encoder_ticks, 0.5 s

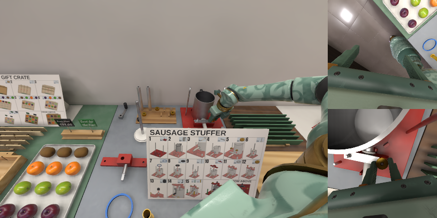R joints 85 80 -116 91 -111 51 7, 410 -525 73, 22 -1 -98, -9 -100 -1, 29. L joints 135 96 -111 124 152 -139 83, 301 442 343, 1 0 -100, 0 -100 0, 110. Torso joints 404. Base. Camera 116 -41 625, 63 -36 -69, -49 -87 0
3021,2953,733,3080,790,2629,2130,29,3585,3137,790,3457,3774,466,2997,110,404,0,0,2048

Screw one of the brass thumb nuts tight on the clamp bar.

3054,2951,695,3081,805,2624,2590,44,3586,3136,794,3456,3780,461,3002,110,402,0,0,2048
